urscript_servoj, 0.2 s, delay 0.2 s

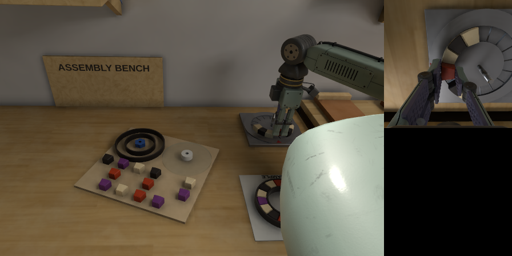R joints 53 109 -87 90 109 -93 -51, 760 -52 51, 0 1 -100, 100 -1 0, 21. Torso joints 610. Base. Camera 44 261 543, 82 -5 -57, -4 -100 3
servoj([0.9259, 1.9033, -1.5176, 1.5788, 1.9091, -1.6148, -0.8864])
rq_move(210)
set_torso([0.610])
set_base([0.000, 0.000, 0.0000])

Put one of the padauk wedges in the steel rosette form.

servoj([0.9279, 1.8831, -1.5292, 1.5950, 1.8892, -1.5993, -0.8781])
rq_move(220)
